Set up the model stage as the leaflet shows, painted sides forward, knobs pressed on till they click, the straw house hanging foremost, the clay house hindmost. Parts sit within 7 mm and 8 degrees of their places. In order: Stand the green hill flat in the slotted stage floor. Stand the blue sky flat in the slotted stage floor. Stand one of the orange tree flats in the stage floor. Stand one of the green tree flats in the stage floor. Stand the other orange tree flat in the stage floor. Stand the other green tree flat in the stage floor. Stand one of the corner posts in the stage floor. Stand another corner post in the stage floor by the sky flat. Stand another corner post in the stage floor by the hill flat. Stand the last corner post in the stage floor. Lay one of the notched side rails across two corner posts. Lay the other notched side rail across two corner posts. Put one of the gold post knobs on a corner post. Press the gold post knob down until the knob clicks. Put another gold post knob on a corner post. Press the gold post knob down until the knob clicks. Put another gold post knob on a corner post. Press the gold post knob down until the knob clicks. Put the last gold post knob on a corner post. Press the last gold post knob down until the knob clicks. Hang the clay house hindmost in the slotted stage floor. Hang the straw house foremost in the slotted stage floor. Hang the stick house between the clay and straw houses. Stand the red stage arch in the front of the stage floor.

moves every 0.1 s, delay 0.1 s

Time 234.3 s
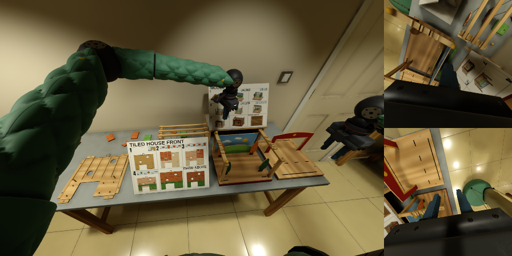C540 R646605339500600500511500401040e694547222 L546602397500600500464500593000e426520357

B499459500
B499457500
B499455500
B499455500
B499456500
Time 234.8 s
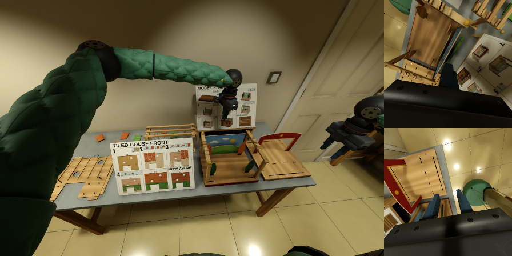C540 R646605339500600500511500401040e693547222 L545602397500600500464500593000e425520357

B499457500
B499459500
B500462500
B500467500
B499472500
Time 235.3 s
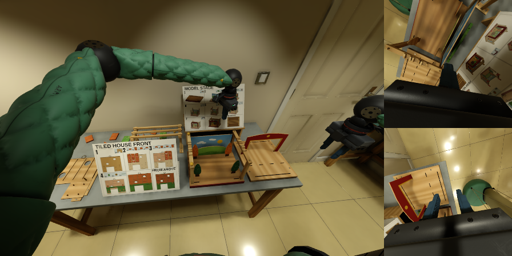C540 R645605339500600500511500401040e693547223 L545602397500600500464500593000e424520357

B499477500
B500484500
B500490500
hold
hold
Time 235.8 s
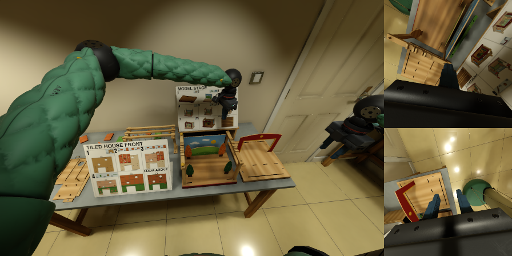C540 R644605339500600500511500401040e694547223 L544602396500600500464500593000e425520357

hold
hold
hold
L485494508500505500530
L468489518500510500500
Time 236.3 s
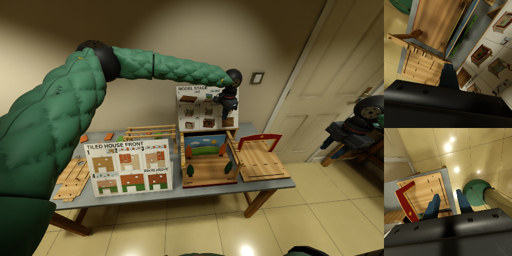C540 R645605339500600500511500401040e696547222 L545602397500600500465500594000e427520357

L454486525500513500500
L451486526500514500500
L449485528500515500500
L451485527500515500500
L453485526500515500500
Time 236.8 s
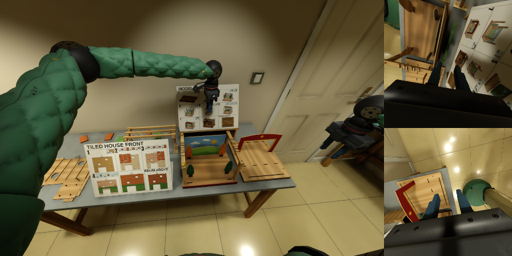C540 R645604339500600500511500401040e696547223 L522596410500600500488500599030e411520354

L453485527500515500500e478501494
L451484528500515500500
L451485527501514500500
L450485527501514500500
L451485527500515500500
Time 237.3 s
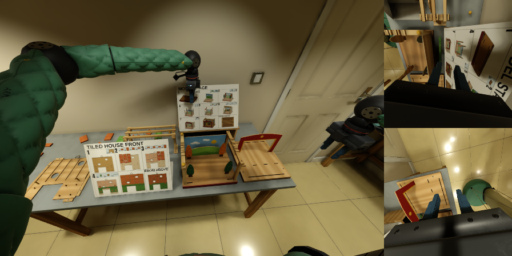C540 R646605339500600500511500401040e696547222 L497589424500600500514500599030e395520350

L451485528500515500500
L451485528500515500500
L453485527500515501500e495501498
L452486527501515501500
L451489527501516500500
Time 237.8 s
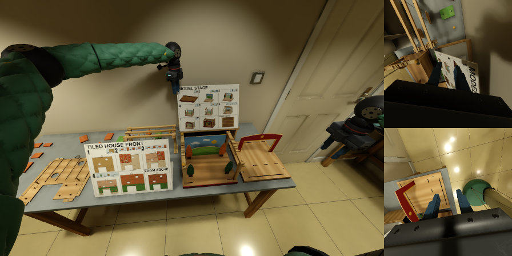C540 R646605339500600500511500401040e696547222 L473582439500600499541501591030e386521346

L453496525500517500500
L459511522500518500500
L469528517500519500500
L482544510501518500500
L491552504501517501500
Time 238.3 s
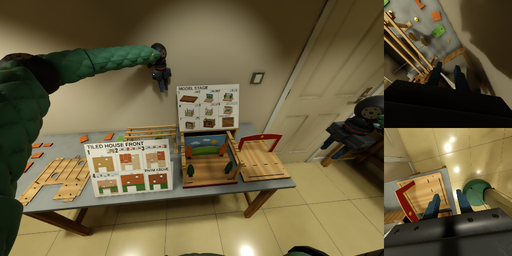C540 R646605339500600500511500401040e696547222 L453587450500600499567500574030e381526345

L497556500501516500500e507531508
L499555498500515500500e509528507
L498556498500515500500
L499557498501515500500
L499556499501515500500
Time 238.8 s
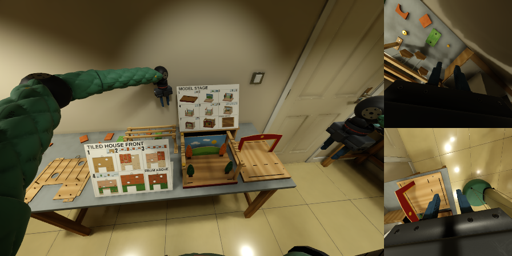C540 R646605339500600500511500401040e696547222 L452617451500600500585500553030e381540346

L499557499500515500500
L499556499500515500500
L500556498501515500500
L499556498501515500500
L499554499500514500500
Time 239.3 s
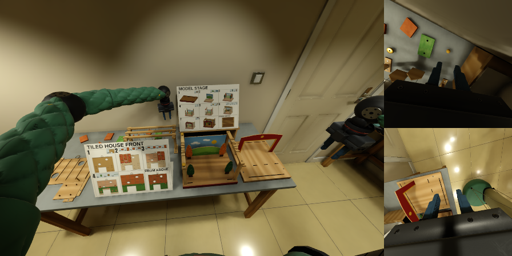C540 R646605339500600500511500401040e696547222 L452647451500600500596500528030e383556348

L499549499500513500500e520530504
L500542498500511500500e519526503
L499522499501506500500e514516503
hold
hold
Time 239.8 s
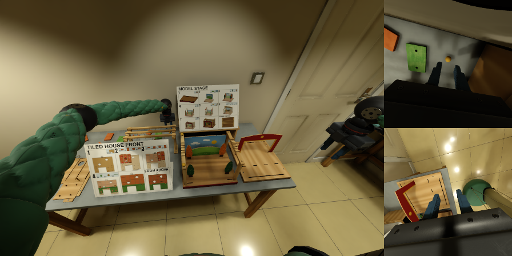C540 R646605339500600500511500401040e696547222 L452667451500600500599500511030e388569348

hold
L499509499
L500520500
L500527500
L500524500500501499500
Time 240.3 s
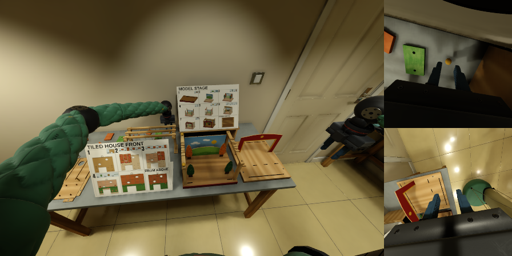C540 R646605339500600500511500401040e696547222 L452672451500600500599500511030e390571349

L499518499
L499510499
L499504498
L499501499
hold
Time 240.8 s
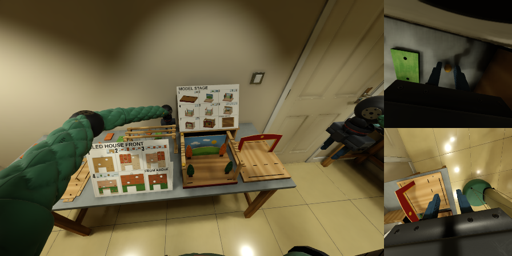C540 R646605339500600500511500401040e696547222 L452680451500600500599500510030e392577349

L500499499500500500470
L500498499
hold
hold
hold
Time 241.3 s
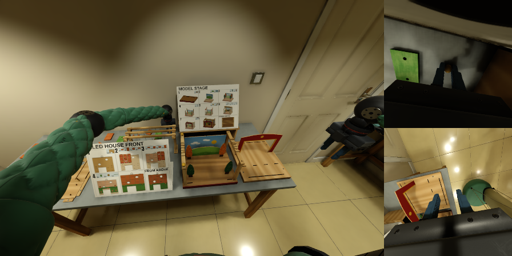C540 R646605339500600500511500401040e696547222 L452680451500600500599500510017e393577349

hold
L499496499
L499486499
L499473499
L499459499
L499453498
L499465499
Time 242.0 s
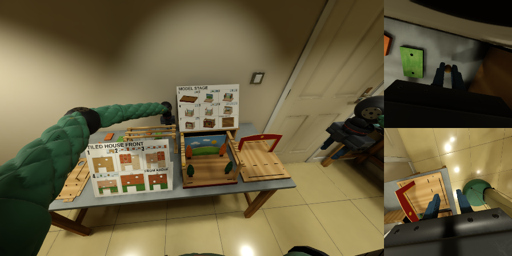C540 R646605339500600500511500401040e696547222 L452671451500600500599500510017e389571348

L499486498
hold
hold
hold
hold
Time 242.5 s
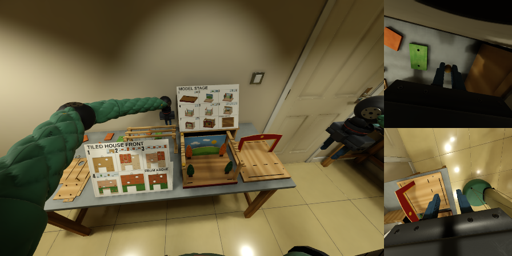C540 R646605339500600500511500401040e696547222 L452663451500600500599500510017e387567348

L499474498
L499450499
L499437499e498468502
L500439498
L499440499
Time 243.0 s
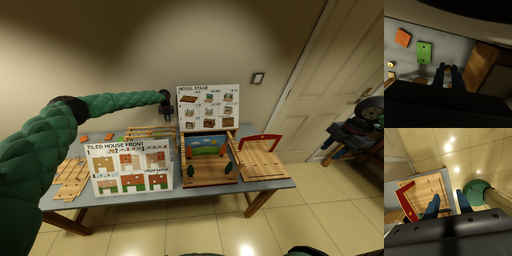C540 R646605339500600500511500401040e696547222 L452647451500600500599500510017e384558348

L499439500
L499440500
L499441499
L499439498
L498439498
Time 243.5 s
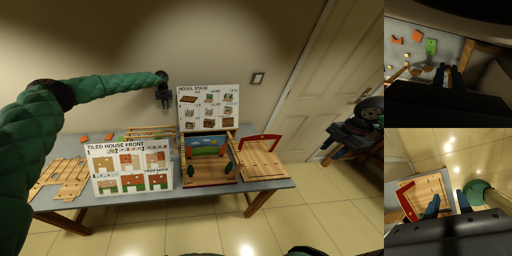C540 R646605339500600500511500401040e696547222 L452617451500600500599500510017e381543346

L498441498e509472501
L500439499e511472501
L505441497
R499498499 L511445493
L525463485
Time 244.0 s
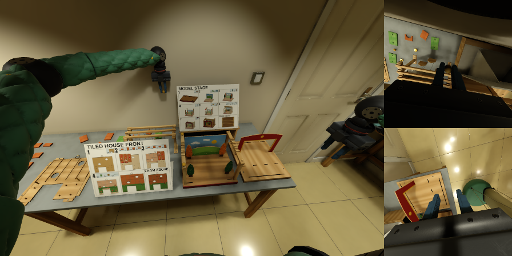C540 R646604339500600500511500401040e696547222 L453586451500600500599500510017e381528345

L539484478
L548504474
L548515474
L547522474e522509511
L548522473e525508512
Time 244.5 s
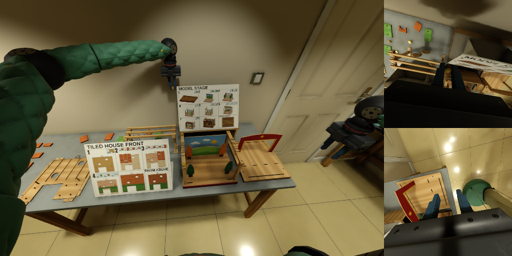C540 R646605339500600500511500401040e696547222 L472580442500600500599500510017e386524347

L547521473e526510512
L548522473e528511512
L548522473
L547521474
L546521474
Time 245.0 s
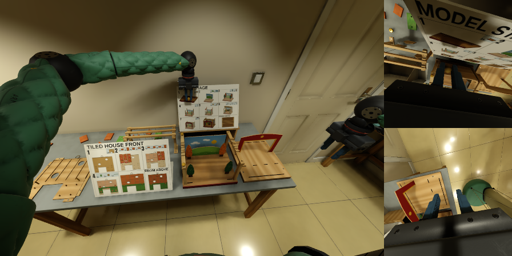C540 R646605339500600500511500401040e696547222 L497592429500600500599500510017e396527351

L547522474
L547522474
L547521474
L548521474
L546521474e543511509
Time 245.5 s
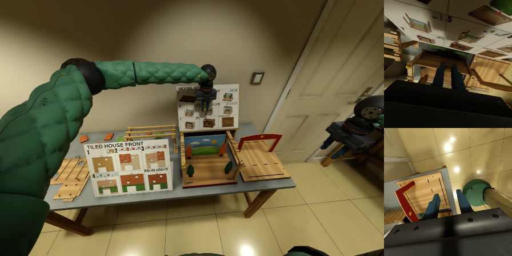C540 R646605339500600500511500401040e696547222 L522604416500600500599500510017e410532356

L547522474e545512508
L547521474
L547521474
L544521475
L532523481
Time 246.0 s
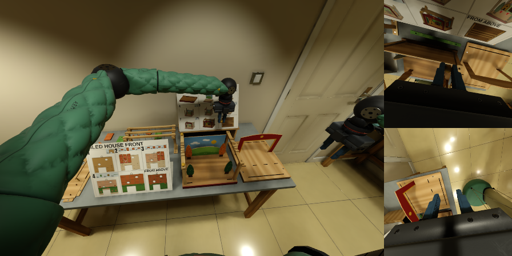C540 R645605339500600500511500401040e695547222 L546616404500600500599500510017e429537360

L519523488
L507515495
L501505498
hold
hold
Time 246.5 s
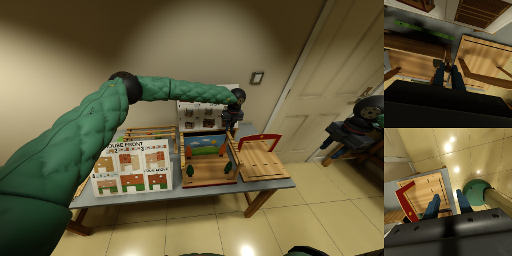C540 R645605339500600500511500401040e695547222 L556626399500600500599500510017e437543361

L499500498
L499503499
L499504499
L499502499
L499502499501499500500
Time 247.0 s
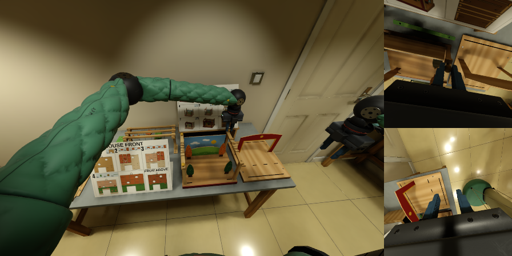C540 R645605339500600500511500401040e695547223 L556627399500600500599500510017e438544361

L499502499
L499501498500500500500
hold
hold
hold
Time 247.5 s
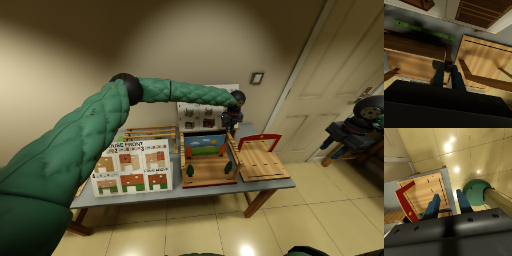C540 R645605339500600500511500401040e695547222 L556628399500600500599500511017e438544361

L499501499
L499503499
hold
L499500499500500500514
hold
hold
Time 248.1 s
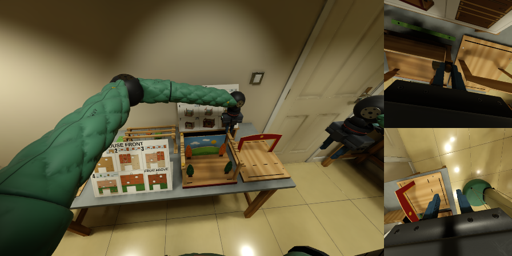C540 R645605339500600500511500401040e695547223 L556629399500600500599500511017e438545361

hold
L499497499
L499491498
L499484498
L499481499
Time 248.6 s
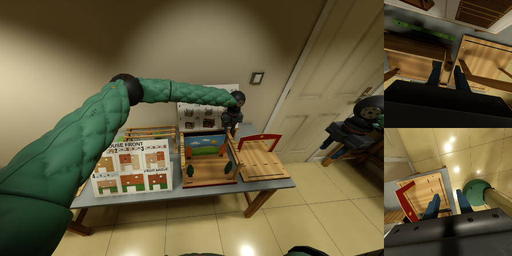C540 R645605339500600500511500401040e695547222 L556628399500600500599500511031e438545361

L499483499
L498489499
hold
L499499499
L500499499500500500469
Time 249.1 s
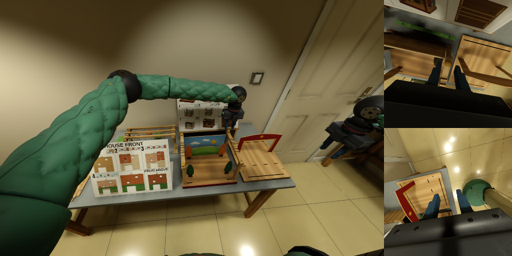C540 R645605339500600500511500401040e695547223 L556623399500600500599500511031e437542361

hold
hold
hold
hold
hold
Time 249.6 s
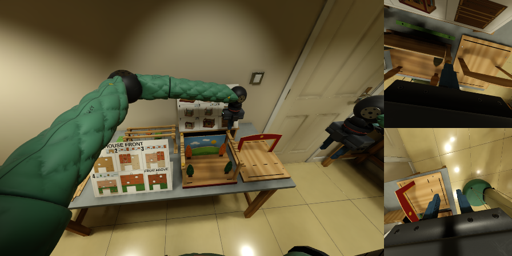C540 R645605339500600500511500401040e695547223 L556623399500600500599500511000e438542361

hold
L499501499
L499504498
L499506498
L499506499
hold
L498500499
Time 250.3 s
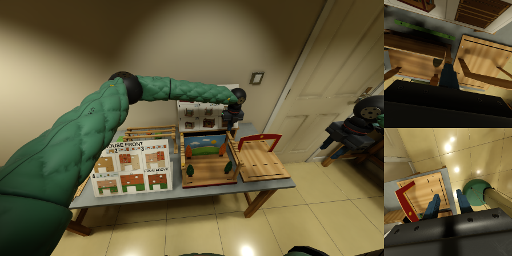C540 R645605339500600500511500401040e695547223 L556625399500600500599500511000e438543361

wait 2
L499503499
L499505499
L499507499
L498509499
L498510499
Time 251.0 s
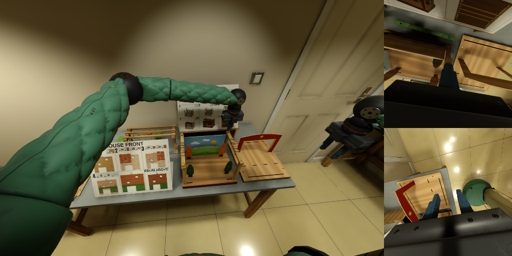C540 R645605339500600500511500401040e695547223 L557626400500600500599500511000e438544361

L498511499
hold
hold
L498499498
L496489498
L488482499500498500500
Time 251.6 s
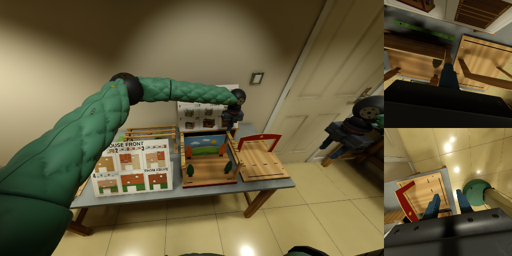C540 R645605340500600500511500401040e695547224 L557626400500600500599500511000e438544362

L476479499501495500500
L459485499501492500500e470489498
L447493500500490500530
L439497503499488500500
L440500503499488500500
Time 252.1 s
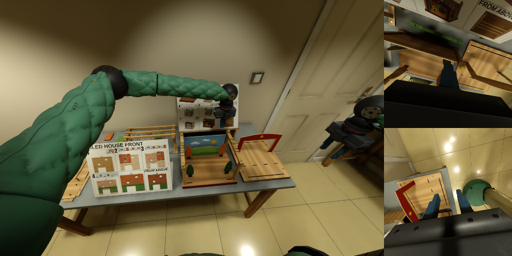C540 R645605339500600500511500401040e695547222 L541619400500600501598500521000e423537360

L440500503500488500500
L442499502500488500500
L441498502500488500500e458497488
L441498502500488500500
L439498502500488500500
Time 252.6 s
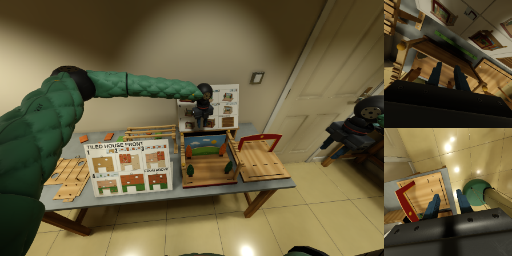C540 R646605339500600500511500401040e696547222 L512620401500600500591500541030e397536353

L440499502500488500500
L440499502499488501500
L442499502499488501500e463500481
L442498502500488500500e463499479
L441498502500488500500e464500478
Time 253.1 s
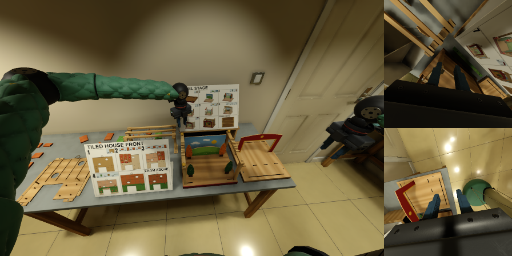C540 R646605339500600500511500401040e696547222 L482620402500600500580500560030e374535342

L441499502500489500500e465502477
L439499502500488500500e466502476
L441498502500488500500
L440498502500488501500
L440499502500488501500
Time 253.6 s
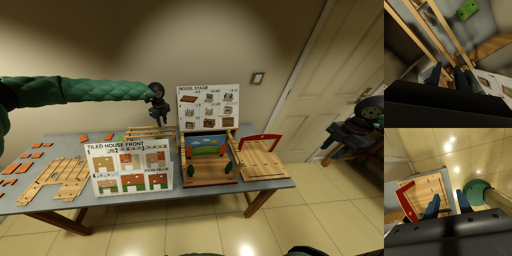C540 R646605339500600500511500401040e696547223 L452619404500600500566499575030e354535328

L440499502500488500500e474504476
L440499502500488500500e475502475
L440499502500488500500e478501476
L440499502500488500500e479503476
L439499503500488500500e481506478
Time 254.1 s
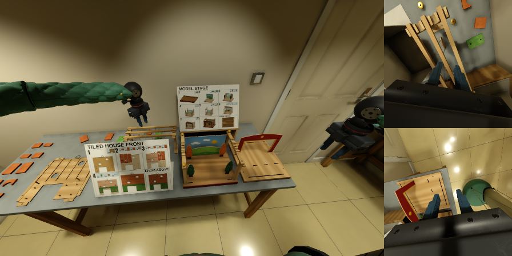C540 R646605339500600500511500401040e697547223 L422619405500600500549500587030e339535313

L440503503500488500500e482506478
L443510502500488500500e485508481
L445519502500487501500e489510486
L450528502500487501500
L458538501500487500500
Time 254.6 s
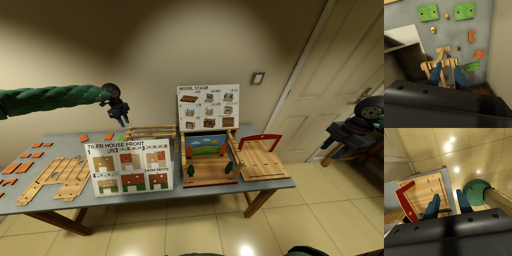C540 R647604340500600500511500401040e697547223 L392623406500600500528500596030e329538300

L463544501501487500500
L465549501501488500500
L468548501500489500500e502519504
L468549500500488500500e504518506
L468547500501488501500
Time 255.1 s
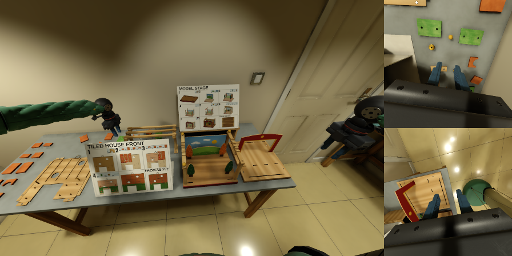C540 R647604340500600500511500401040e697547223 L373646407500600500507500600030e327548297

L471544500501489501500
L476536500500491500500
L486520500
hold
L500498499501500500500
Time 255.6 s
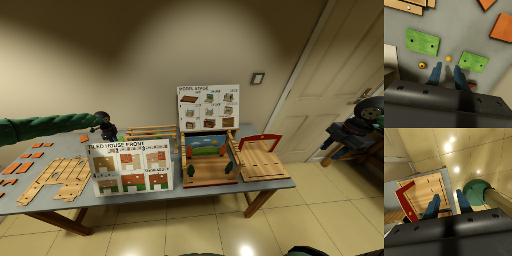C540 R647605340500600500511500401040e697547223 L361667407500600499490501599030e328557298

L500498498
L499501499
L499510499
L500520499
L499526499
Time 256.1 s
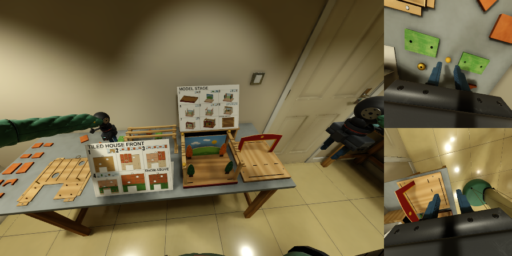C540 R647605340500600500511500401040e697547223 L361668408500600500490500599030e327557298

L499524500
L499519499
L500511499
L499504499
L500502499
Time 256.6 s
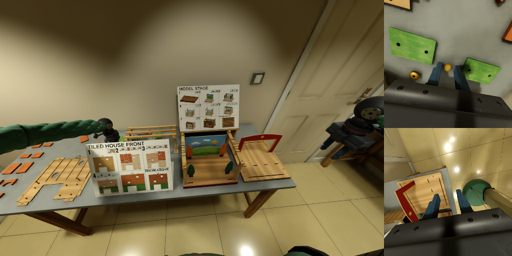C540 R647605340500600500511500401040e697547222 L361679407500600500490500599030e330563300

L499500499
hold
L499499499500500500470
hold
hold
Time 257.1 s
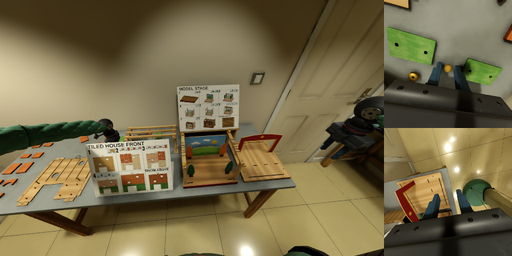C540 R647605340500600500511500401040e697547223 L361680408500600500490500599028e330563301

hold
L499496499
L500486499e501492502
L502474498
L508461496
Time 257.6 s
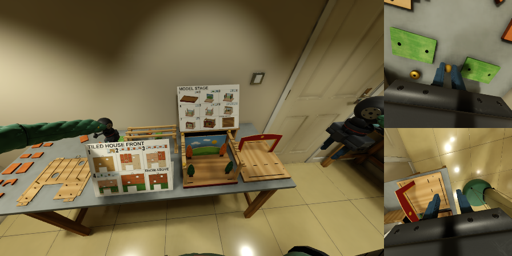C540 R647605340500600500511500401040e697547223 L361677407500600500490500599017e330562300

L514456494500500500500
L512468495
hold
L500499499
hold
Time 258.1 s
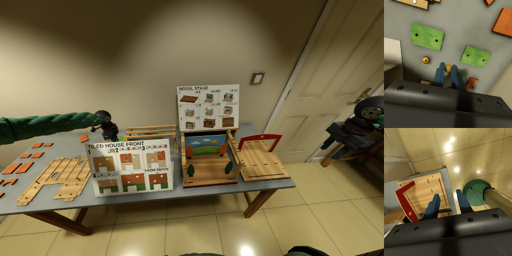C540 R647605340500600500511500401040e697547223 L365663406500600500490500599017e326555297

hold
hold
L500499498
hold
hold
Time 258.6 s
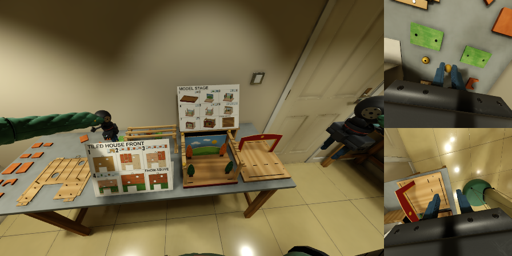C540 R647605340500600500511500401040e697547223 L365663406500600500490500599017e327555297

hold
L509478496
L518457493e498482498
L524443492e497478497
L523445490e499479498
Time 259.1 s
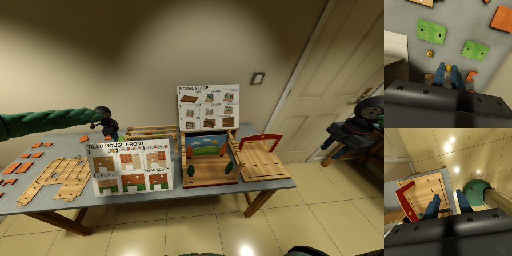C540 R647605339500600500511500401040e697547222 L370653404500600501490499599017e326551295

L523445491
L523445492
L523447493
L523447492e502480501
L527449490e504481504
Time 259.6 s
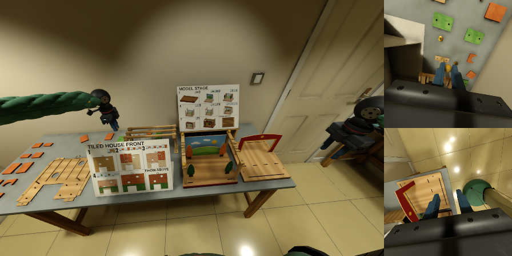C540 R647605340500600500511500401040e697547223 L382625401500600501490499599017e324541292

L532452488e507481508
L540461486
L546472484
L551484483
L553492482e516493523
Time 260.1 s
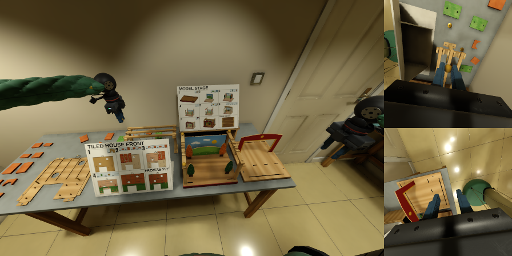C540 R647605340500600500511500401040e697547223 L402605395500600501490499599017e326532294

L555498481e518492525
L556499480
L556499480
L555499481
L555499481e526495531
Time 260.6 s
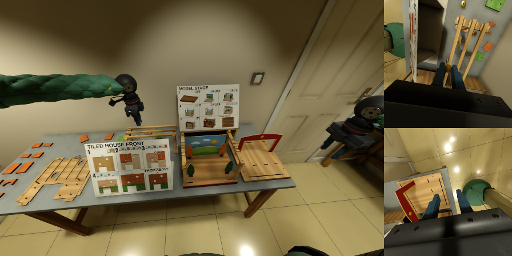C540 R647605340500600500511500401040e697547223 L431604386499600500490500599017e334528305

L554499481e528493531
L555498482e532494533
L556500481e534497534
L556499481e537497534
L554499481e539497533
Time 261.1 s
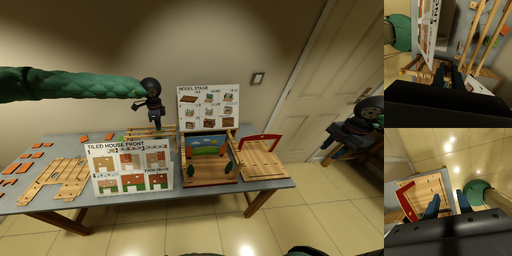C540 R646605340500600500511500401040e696547223 L460605378499600500490500599017e347525321

L555499480e542497533
L555498481
L555499481
L554499481
L554499481e549497528
